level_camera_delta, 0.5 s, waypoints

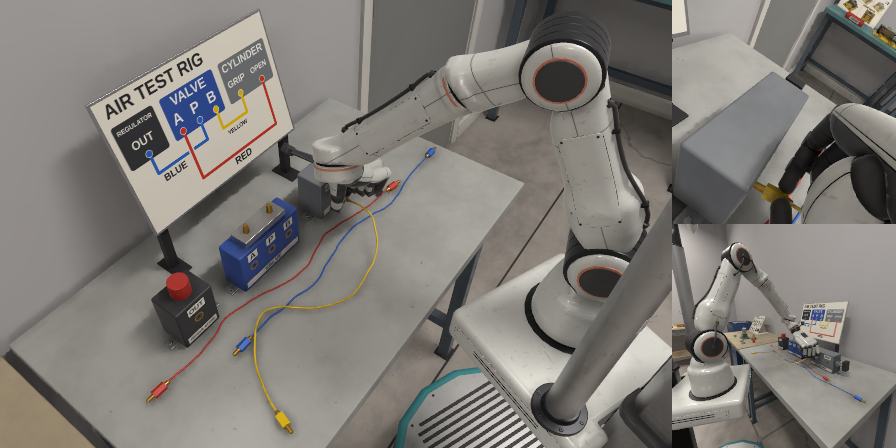R 22 899 897, -11 99 8, 50 -1 86, 0, tips 25 50 155, 26 78 156, 9 64 89, -14 62 79, -32 60 72. Base. Camera 957, 0 74 68, 100 0 0

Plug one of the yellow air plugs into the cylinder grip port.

R503504498500499501499t502509496i502492496m500499499r500500500l501500500 B500500500
